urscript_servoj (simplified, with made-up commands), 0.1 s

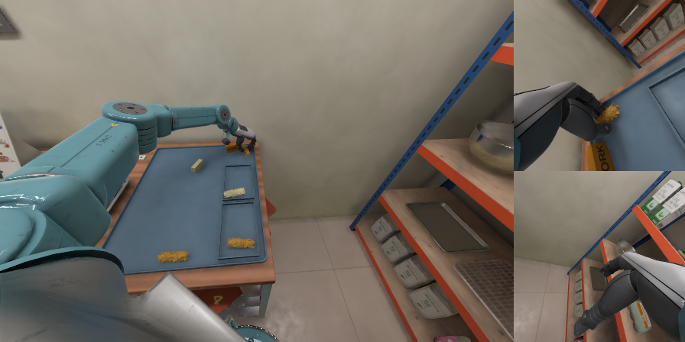R joints 77 57 -31 122 67 -107 45, 482 -299 271, 0 0 -100, 100 0 0, 96, tips 15 -12 123, 21 106 124, 4 106 125. L joints 94 48 -106 53 115 -35 -43, 670 414 22, 11 16 -98, -83 56 0, 18, tips 15 -31 124, 21 -63 126, 4 -65 125. Torso joints 251. Base. Head 32 44. Camera 161 43 489, 61 38 -69, 52 -85 0
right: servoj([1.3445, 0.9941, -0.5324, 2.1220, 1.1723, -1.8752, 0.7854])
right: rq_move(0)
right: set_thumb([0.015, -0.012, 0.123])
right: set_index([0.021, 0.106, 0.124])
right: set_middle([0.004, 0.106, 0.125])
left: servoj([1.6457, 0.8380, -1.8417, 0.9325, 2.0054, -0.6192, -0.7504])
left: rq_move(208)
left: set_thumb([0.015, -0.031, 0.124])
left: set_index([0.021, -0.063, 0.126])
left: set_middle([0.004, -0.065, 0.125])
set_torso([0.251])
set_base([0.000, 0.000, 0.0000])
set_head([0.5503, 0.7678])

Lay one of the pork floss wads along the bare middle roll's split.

right: servoj([1.3439, 0.9953, -0.5313, 2.1233, 1.1733, -1.8751, 0.7858])
left: servoj([1.6850, 0.8553, -1.8489, 0.9651, 1.9811, -0.6425, -0.7161])
left: rq_move(247)
left: set_thumb([0.015, -0.035, 0.123])
left: set_index([0.021, -0.060, 0.124])
left: set_middle([0.004, -0.064, 0.125])
set_base([0.000, 0.000, 0.0001])
set_head([0.5475, 0.7687])
